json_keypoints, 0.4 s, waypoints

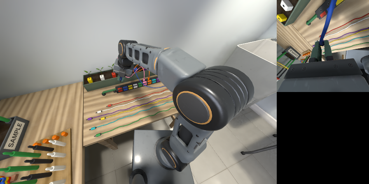R 409 276 220, 6 31 -95, -6 -95 -32, 12. Base. Head 1 53. Camera 14 168 603, 60 1 -80, 2 -100 0
{"arm": {"points": [402.0, 238.3, 333.5, 410.5, 291.0, 224.8, 408.5, 260.5, 214.6]}, "base": [0.0, 0.0, 0.000], "head": [0.017, 0.924]}

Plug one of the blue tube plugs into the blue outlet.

{"arm": {"points": [414.0, 226.0, 300.1, 440.4, 265.1, 189.3, 444.0, 245.4, 185.1]}}
